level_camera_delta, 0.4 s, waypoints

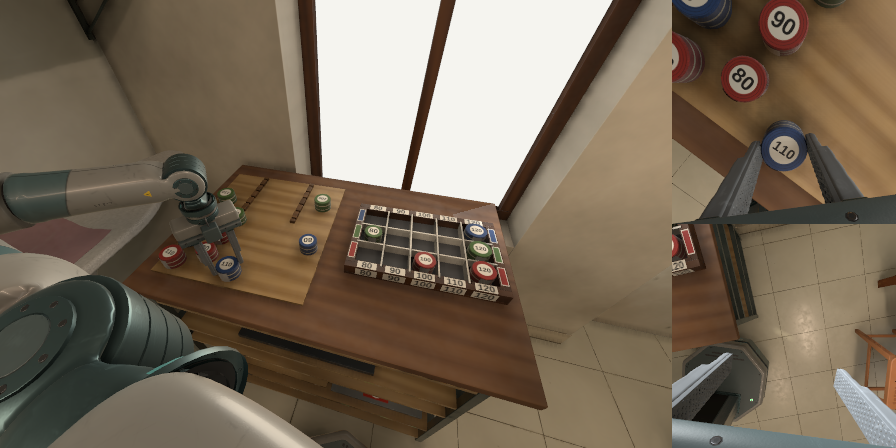R 518 296 69, 0 100 0, 82 0 -57, 128. L -280 531 413, 1 100 0, 83 0 56, 55. Base. Head 35 43. Camera 579, 0 69 72, 100 0 0

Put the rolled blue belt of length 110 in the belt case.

R500500500500500500500 L500470500500500500490 B500500500
